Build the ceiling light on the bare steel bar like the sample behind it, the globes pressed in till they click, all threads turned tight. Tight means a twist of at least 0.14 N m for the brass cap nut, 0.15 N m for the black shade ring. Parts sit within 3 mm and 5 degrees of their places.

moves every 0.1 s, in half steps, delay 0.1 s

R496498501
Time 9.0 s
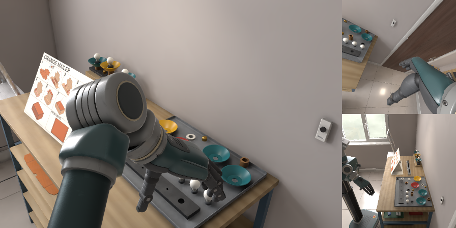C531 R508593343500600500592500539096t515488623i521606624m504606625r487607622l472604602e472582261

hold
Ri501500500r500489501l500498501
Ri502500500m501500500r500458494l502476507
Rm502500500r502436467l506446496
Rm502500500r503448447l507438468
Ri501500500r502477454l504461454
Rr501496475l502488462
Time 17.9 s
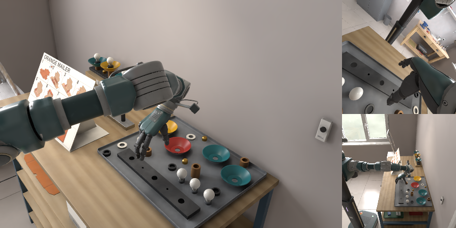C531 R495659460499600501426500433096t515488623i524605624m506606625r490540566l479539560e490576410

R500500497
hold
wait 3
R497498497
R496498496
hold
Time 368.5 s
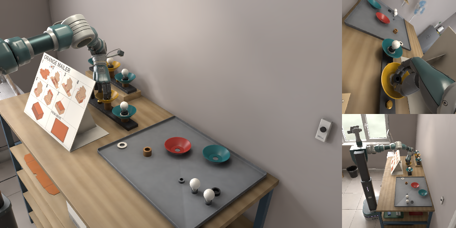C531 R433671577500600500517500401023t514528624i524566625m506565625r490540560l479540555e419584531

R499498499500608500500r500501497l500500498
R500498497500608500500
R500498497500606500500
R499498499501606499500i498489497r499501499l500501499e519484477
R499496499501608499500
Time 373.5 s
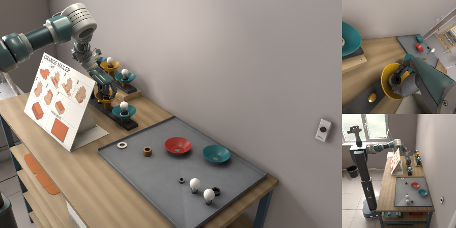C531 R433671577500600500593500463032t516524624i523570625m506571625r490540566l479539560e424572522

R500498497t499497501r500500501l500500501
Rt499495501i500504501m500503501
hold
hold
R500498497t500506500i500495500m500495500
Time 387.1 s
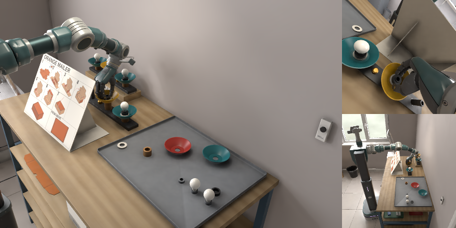C531 R433672577500600501437500423027t515524625i523566626m506566625r490540566l479539560e418586532

Rt504536486i498484495m499486494
R497498494500502500500t505536485i498483494m499486494r500500497l501501497
R497498494500510500500t506538483i498481493m500484493r500500497
R496498493500520500500t506536485i498483494m500486494l500500498
R496498493500532500500t506532488i498485495m500487495r500500497l500500498
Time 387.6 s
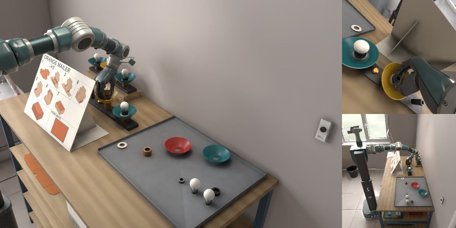C531 R434672577500600501434501424022t513527624i524564625m506565624r490540562l479540556e419586531

R497498494500544500500t507526491i498488496m499490496l500500498
R496498496499550501500t508521494i498491498m499493498r500500497l500501498e510506490
R496498496500550500500t509516496i498494499m499495499r500501497l500501498
R494498494500550500500t509513497i499496499m500496499l500501498
R496498496500550500500t509510498i499497499m500497499
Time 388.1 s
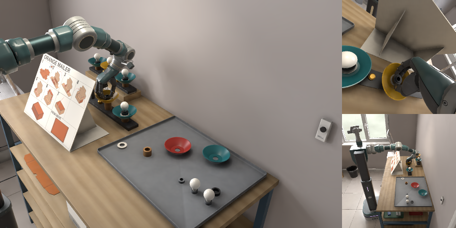C531 R434672576500600501410500457023t513527624i524563625m506566625r491541558l479541552e423583527

R496498499500540500500t504507499i499499499m500497499r499501499l500501499
R496498499500528500500t504510498i499498499m500494498
R494498500500516500500t503517495i499494498m500490496r499502500
Rt504525492i499491497m499487495r500501500
Rt505526491i498490497m499486494
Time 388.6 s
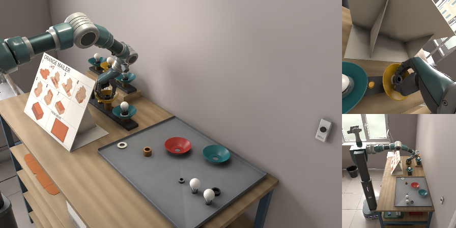C531 R434672576500600500402500482024t515527624i524563625m507567625r490542556l478542551e425580524

Rt506526491i498490497m499485494
R494498500t504520494i498493498m499489496
Rt501507499i500498499m500496499
Rt500499500i500501500m500501500
Rt500499500i500501500m500501500
R494498500500492500500t500498500i500502500m500502500
R494498500500458500500t500498500i500503500m500502500
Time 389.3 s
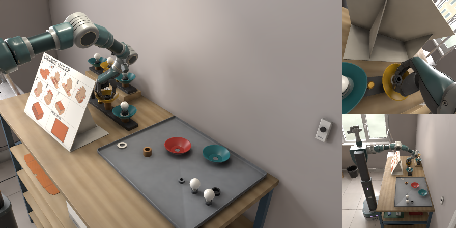C531 R434672576500600500402500482026t514525624i524564625m507569625r490543557l478542551e425580524

R496498499500422500500m500502500
R496500499500404500500t500498500i500502500
R494498497500406500500
R496498496500438500500
Ri500501500
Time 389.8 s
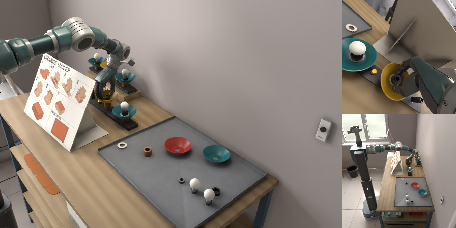C531 R433672577500600501438500422032t514522624i524567625m507571625r490543557l478542551e419586531

R500498494i500503500r500498504l500500503
Rt501500500r500499504l500499504
Ri500503501r500499503l501497504
Rr500499506l501498504
Rt500506500i500497501m500495500r500499506l501499505
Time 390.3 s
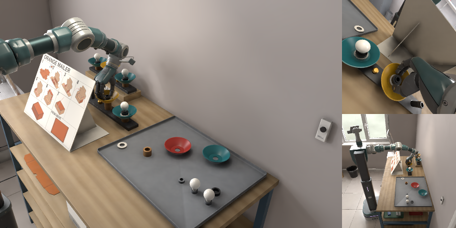C531 R433672576500600500439500421034t515522624i524571625m507571625r490541561l479539556e419586532

R500498497i500495500
R503498497t500502500i500494500m500495500l500500502
Rt501505499i499498499m499499499
Rt502518495i499493498m499493497r500500498l500500498
Rt504531489i498487495m499487494r500500497
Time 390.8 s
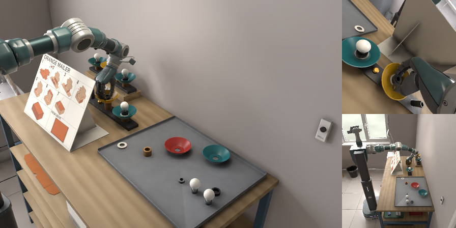C531 R434672577500600500439500421026t514526625i524566625m506567625r490540566l479539559e418587532

Rt504530488i498486495m500486494l501500497
Rt504526491i498486496m500487495r500500497
R497496494500506500500i498487496r500500497l501501498
R497498494500514500500t504528490i498485496m499486495l500500498
R497498494500528500500t504526490i498487496m499487495r500500497l500500498
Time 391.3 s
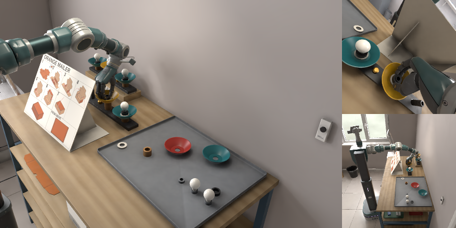C531 R434672577500600500437500423023t514528624i524565625m506566624r490540562l479540556e418587532

R497498494500542500500t504521493i498490497m500490496l500500498
R497498494500550500500m500490497r500501497l500501498
R499498496500552500500t507520494r500501497l500501498
R497498497500548500500t510520495i498492498m499490497l500501498
R497496497500536500500t511518495i498493498r500501498
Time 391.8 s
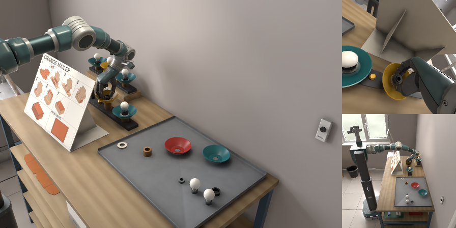C531 R434672576500600500412500453022t508528623i524564625m507567625r490541558l479541552e420585530

R497498497500522500500t512516496m499491496l500501499
Rt513515496i499494498m500492497r499501499
R499496496501504499500t513514497r499501499
Rt514515496m500491497r499502499
R497498494t513517495i498492498m499490496
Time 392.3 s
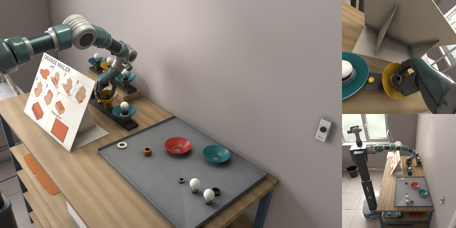C531 R434672577500600500406500465023t511528624i524565625m507567625r490542556l478542551e422582528

R497498497500502500500t506518495i498492498m499489496r500501500
Rt500509498i499496499m500494498
Rt498499500i501500500m501500500r500499500
R497496497t498498500i500501500m500501500
Rt499498500i500502500m500502500
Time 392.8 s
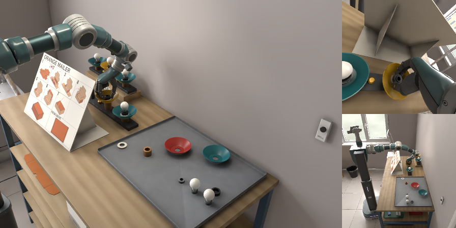C531 R434672576500600500406500465024t517528624i525565625m507568625r490543556l478542551e422582528

R497498497500488500500t499498500i500503500m500502500
R497498497500464500500t499497500i500503500m500502500
R494500497500446500500i500503500m500502500
R494500497500440500500t500497500r500500501l500499501
R496498496500454500500t500498500r500499502l500500503
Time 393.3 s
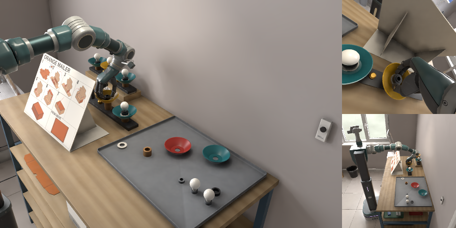C531 R434672577500600500419500441031t516524624i524569625m507572626r490542556l478542551e420585530

R496498496500476500500r500498506l500500503
Rt499499500i499501500m500499500r500499504l501499503
R499498496l501497504
Rr500500502
Rt500504500i500496500m500494500r500500505l501499504
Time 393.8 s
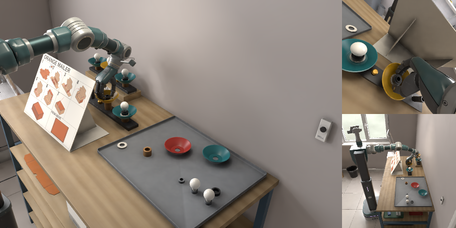C531 R434672577500600500430500429033t515523624i524571625m507571625r490541561l478539556e418586532

R496498496
Ri500496500r500500503
Rt499500500i500501500m500498499l500500501
Rt501514497i499495499m499492497r500500499l500500499
Rt503528490i498487496m499485494r500500497l500500497
Rt504537484i498482494m499481491
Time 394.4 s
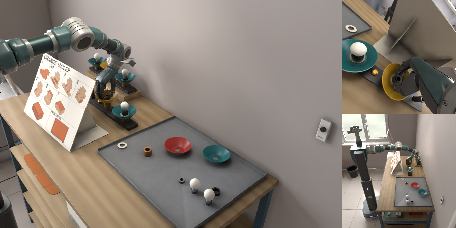C531 R434672577500600500430500429025t515526624i523566625m506567626r490540565l479539559e418586532

R496498496m499481491r500500497
R496498496500506500500t503529489i498486496m499483493r500500497l501501497
R496498496500516500500t503525492i498488497m499486495
R496498496500528500500t503525491r500500497
R496498496500542500500t504524492i498489497m500487495r500501497l500500498e508502491
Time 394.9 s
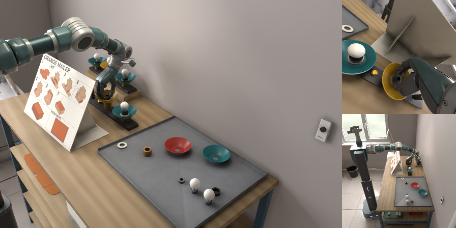C531 R434672577500600500423500437023t513528624i524565625m506566625r490540560l479540554e419586531

R496498496500550500500t505521493i498491497m500488496l500500498
R496498496500554500500t506516496i498493498m500491497r500501497l500501498
R496498496500548500500t508513497i499496499m500492498
R497498497501536499500t509511498i499498499m500493498r500501498l500501499
R496498499501522499500t507509498m500494498l500501499
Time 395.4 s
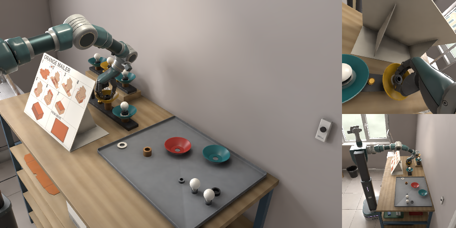C531 R434672576500600500404500473023t514528624i524564625m507567626r490542557l479541552e423581526

R497498500t504510497i499498499m499492497r500501499
R497498500500504500500t504515496i499495499m499489496
Rt504521493i499492498m499486494
Rt504527490i498489497m499483493
Rt503519494i499492498m499488496
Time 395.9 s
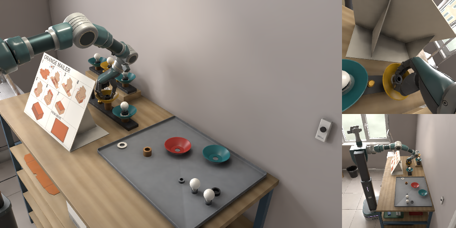C531 R434672576500600500403500477022t516528624i524564625m507567626r490542556l478542551e423581525

Rt501505499i500498499m500497499
Rt500499500i500501500m500501500
Rt500498500i500502500m500502500
Rt500498500i499503500m500502500
Rt500497500i500503500m500502500
Rt500494500i500506500m500506500r500499502l500499501
Ri500507500m500505499r500499504l500499504
Ri500505500m500503499l500499503
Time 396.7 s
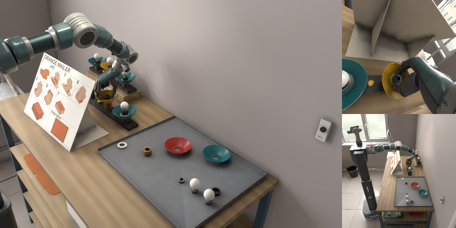C531 R434672577500600500403500477031t516524624i524569625m507571626r490542556l478541551e423580525

Rt499504500i500497500m500494499r500499508l501498507
R496498499i500495501m500495500
Ri500497500m500495500
Rt500503500i500496500m500495500
Rt500503500i500496500
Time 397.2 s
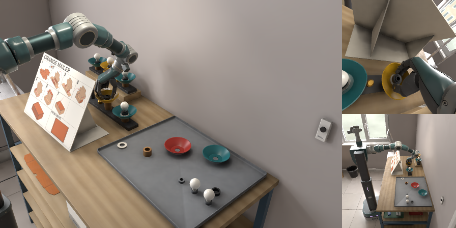C531 R434672577500600500403500477029t515525624i524569625m507569625r490540565l479539559e423580525

Rm499500500
Rt501506499m499496499
Rt502521494i499491497m499489496r500500498l500501498
Rt503526491i498488496m500486494r500500497l501500497
hold
R496498499500502500500t503525491i498488496m500485494r500500497l501500497
R496498499500512500500r500500497
R497498497500524500500l500500498
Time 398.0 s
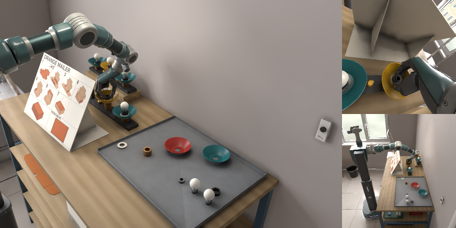C531 R434672577500600500402500479023t515529624i524565625m507567625r491540562l479539556e423581525

R497498497500538500500t503527490i498488496r499500497l500500498
R497498497500550500500e518484473
R496498499500556500500t506525491i498489497m498485495r500501497l500501498
R497498500500556500500t509522493i498492497m498486495r500501498
R499498501501546499500t512519495i498494499m498487496r500501498
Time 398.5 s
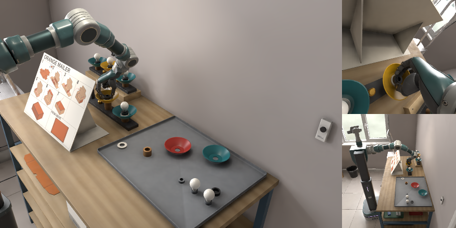C531 R434672576500600500402500517022t507529623i524563625m507568626r490541558l479540553e427575519

R499498501501532499500t514515496i498495498m499489496r500501499l500501499
R497498497500516500500t513513497m500492497r500501499
Rt513510498i498495499m500494498l500501499
Rt512509498r499501499l500501499
Rt513511498i498494499m499493498
Rt509508498i499495498m500495498
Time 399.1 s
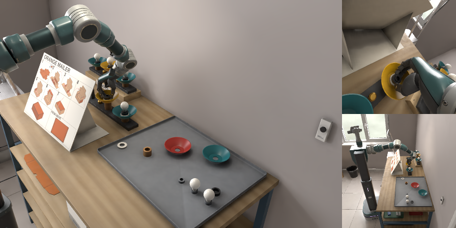C531 R434672577500600500407500536023t510528624i524566625m506566625r490542556l478542551e429571515

Rt502503500i500499500m500499500r501500500
Rt499500500i500501500m500501500l500499501
Rt500499500i500502500m500502500
R497498494t501498500i500502500m500502500
Rt501498500i500503500m500502500
Rt502493500i500506500m500506500r499499502l501500501
Rt503494500i500505500m500506499r499499504l501499504
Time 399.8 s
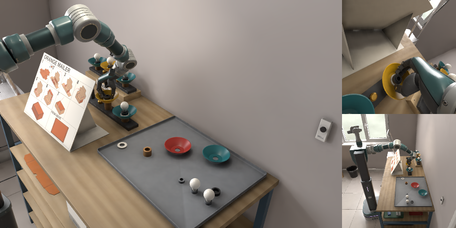C531 R434672576500600500407500536029t509525624i524569625m506569626r491542556l478541552e429571515

Rt504495500l501499503
Rm500501500r500499506l501499506
Rt503500500
R497498500r500499505
R497498503r500500502l500500502
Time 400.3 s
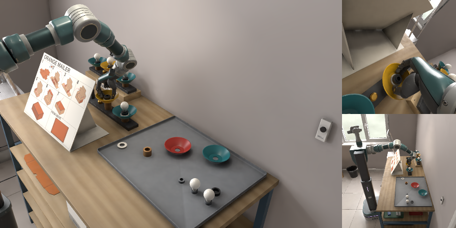C531 R434672576500600500407500536039t514520624i524573625m506574625r490541563l479539558e429571515

Rr500500502
hold
hold
R497486497
R499470496
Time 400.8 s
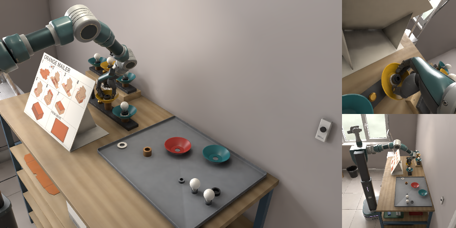C531 R434672577500600500407500536039t515520624i524573625m506574625r490540566l479539560e429571516

R507452490500506500500
R519442483500514500500t500497501i500503500m500503500
R545450465500526500500
R567464451500540500500
R581476442500548500500i500501500
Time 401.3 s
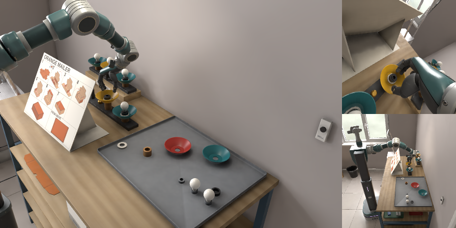C531 R439661573500600500411500545043t515518625i524576625m506576626r490540566l479539560e430563509

R585484438500550500500
R585492438500552500500e522496446
R587496439500552500500e520502447
R587498439499552499500e518506453
R585498441499552499500e513506460
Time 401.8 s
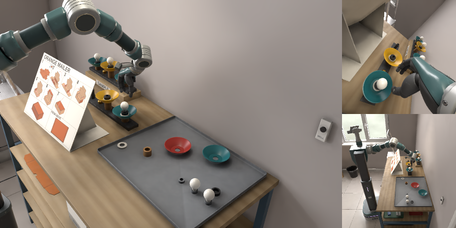C531 R462657557499600501440499580045t515517625i524576625m506577626r490540566l479539560e435558493

R584498439499552499500
R585500438500550497500
R585510438501550499500
R585518441500552500500
R585524441499552499500
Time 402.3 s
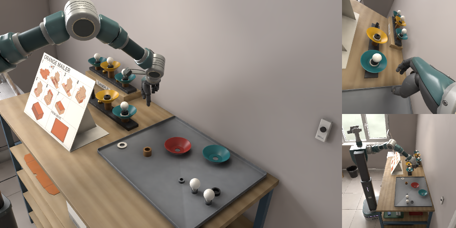C531 R487659539499600501488499599045t515517625i524576625m506577626r490540566l479539560e439561481

R585528441499552499500
R584528439499552499500e517546480
R582528441499550499500e519556469
R577524443500546497500e521560464
R567522451500540497500e515558470
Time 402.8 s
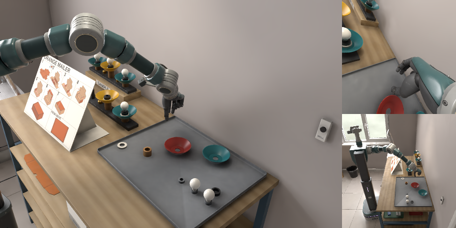C531 R511666524499600500534500594045t515517625i524576625m506577626r490540566l479539560e443573473

R547514465500530497500e511546483
R527508481500518500500e507536493
R510502493499508499500
R500500497
hold
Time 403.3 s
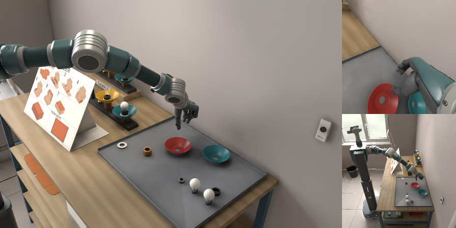C531 R521670517500600500552500585045t515517625i524576625m506577626r490540566l479539560e444579469

R496498499500500500500
hold
B500500499
B500500491
B500500477
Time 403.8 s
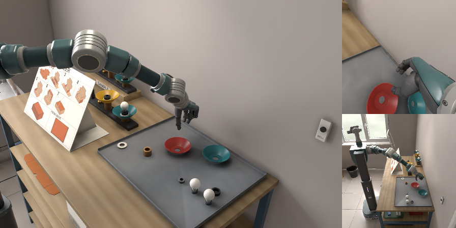C531 R521670517500600500552500585045t515517625i524576625m506577626r490540566l479539560e444579469

B500500460
B500500446
B499500436
B499500430
R494498500 B500500428
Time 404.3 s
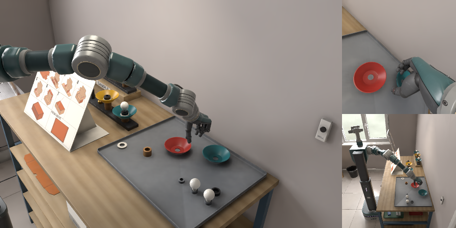C531 R532670490500600500564500577045t515517625i524577625m506577626r490540566l479539560e449579454

B500500430
B500500437
B499501448
B500501462
B500500478
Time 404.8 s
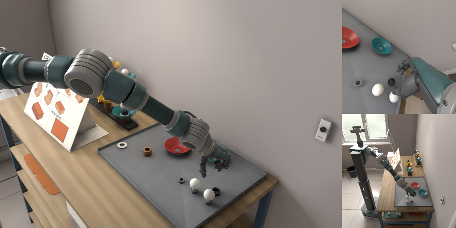C531 R541670443500600500581500559045t515517625i524577625m506577626r490540566l479539560e453578428

hold
hold
hold
hold
hold
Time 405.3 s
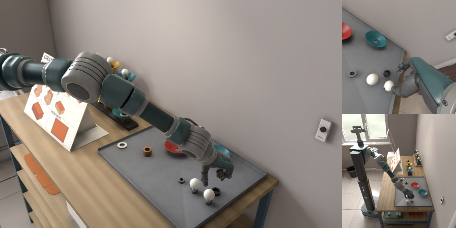C531 R542670436500600500583500556045t515517625i524577625m506577626r490540566l479539560e453578425

R491502494
R486506489500502500500
R486514489
R491516492
hold
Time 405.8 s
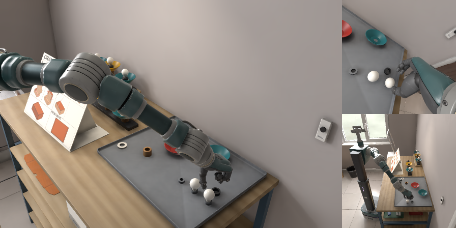C531 R540671434500600500584500555045t515517625i524577625m506577626r490540566l479539560e452579423

R496502501
hold
hold
hold
hold
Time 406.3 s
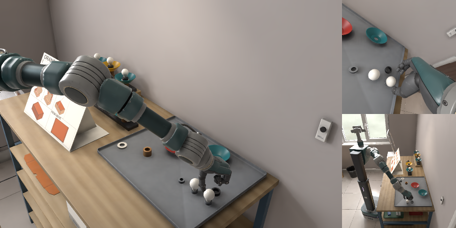C531 R540673434500600500583500555045t515517625i524577625m506577626r490540566l479539560e452580422

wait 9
R494506503
R493516504
R493530504
R494536503
R496532501
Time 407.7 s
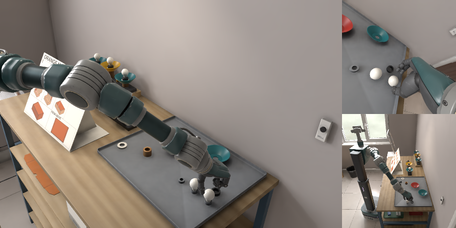C531 R540679434500600500583500555045t515517625i524577625m506577626r490540566l479539560e452585422

R497522500t500504500i500497500m500497500
Rt500506500i500492500m500491500
Rt500506500i500495500m500495500
Rt500506500i500495500m500494500
Rt500503500m500499500
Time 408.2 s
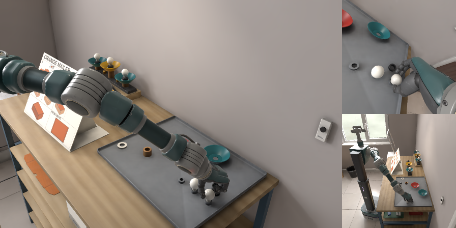C531 R540682434500600500583500555033t515522625i524571625m506571626r490540566l479539560e452588421

Rt501509498i499495499m500495498r500500499l500500499
Rt502517495i499492498m500491497r500500497l500500497
Rt502523493i499489497m500488496l501500497
Rr500500497
R496496501t501522493i498488497m499488496r500500497l501501498
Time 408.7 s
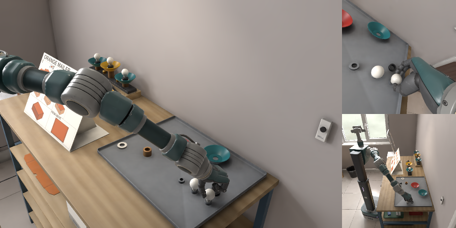C531 R540682434500600500584500555028t515526624i524568625m506569625r490540563l479539557e452588421

R496486501l500500498
R494470503r500500497l500500498
R492446503499498499500i499489497m500488496r500500497l500500498
R487428510499494499500
R471426533500486500500r500501497l500501498e495430517
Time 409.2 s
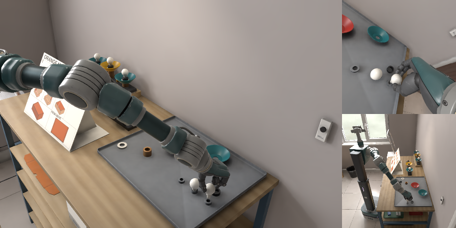C531 R539674435500600500583500556027t515526624i524568625m506568625r490540559l479540554e452582421

R453434557500478500500e495422528
R441452576500470500500e493430533
R432468585501464501500r500501499l500501498e495446531
R429480590501462501500e496458530
R429484590500462500500e496464527
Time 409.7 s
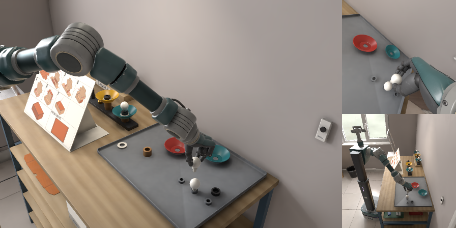C531 R526661452500600500566500575027t515526624i524568625m506568625r490541557l478541551e449562427

R429486590500462500500r499501499e496470524
R428484592501462501500
R428486592501462501500
R429486590501462501500
R429486590500460500500
